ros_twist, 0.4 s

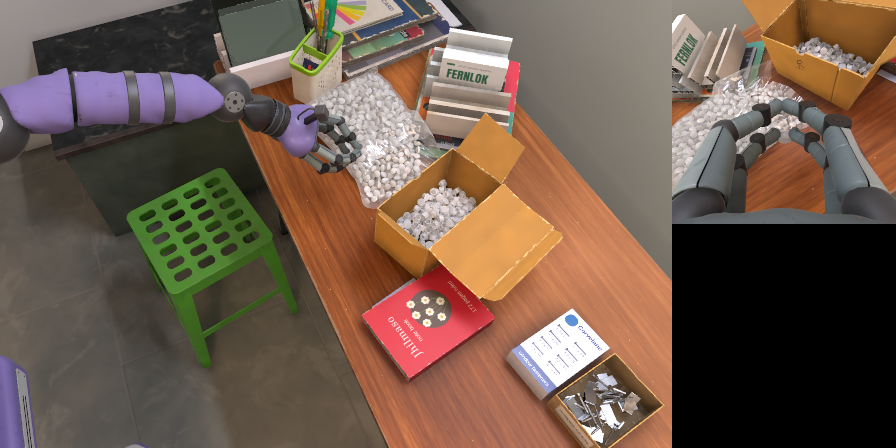R 260 -754 139, -23 -74 -63, -85 47 -24, 0, tips 18 -8 146, 18 5 147, -18 12 146, -18 -12 147. Camera -349 -471 917, 51 -21 -83, -40 -92 -1

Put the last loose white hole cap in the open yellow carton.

twist: {linear: {x: -0.178, y: -0.138, z: 0.062}, angular: {x: -0.05, y: -0.45, z: -0.24}}
gripper: {position: 0.000}
thumb: {thumb_x: 0.000, thumb_y: 0.000, thumb_z: 0.000}
index: {index_x: 0.000, index_y: 0.000, index_z: 0.000}
middle: {middle_x: 0.000, middle_y: 0.000, middle_z: 0.000}
ring: {ring_x: 0.000, ring_y: 0.000, ring_z: 0.000}
